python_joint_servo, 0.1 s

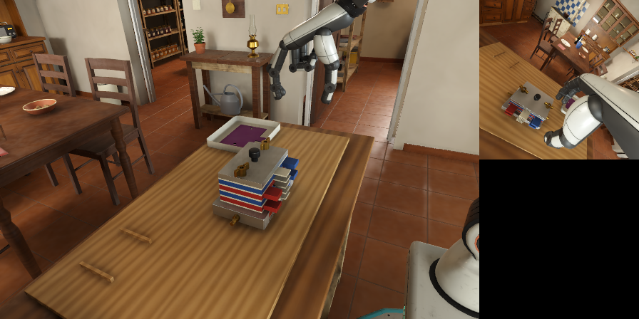R joints 13 -19 97 -14 78 -35, 498 -49 322, 0 -1 -100, 100 -1 0, 90, tips 21 11 177, 34 122 178, 9 122 178, -14 57 94, -30 56 84. Torso joints 379. Base. Camera 302 627 566, 41 -75 -52, -89 -46 -5
arm.servo_j([0.221, -0.338, 1.689, -0.252, 1.366, -0.613])
arm.gripper.move(0.090)
arm.move_thumb(0.021, 0.011, 0.177)
arm.move_index(0.034, 0.122, 0.178)
arm.move_middle(0.009, 0.122, 0.178)
arm.move_ring(-0.014, 0.057, 0.094)
arm.move_little(-0.030, 0.056, 0.084)
torso.move(0.379)
base.move(0.000, 0.000, 0.000)

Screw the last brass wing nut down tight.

finish()
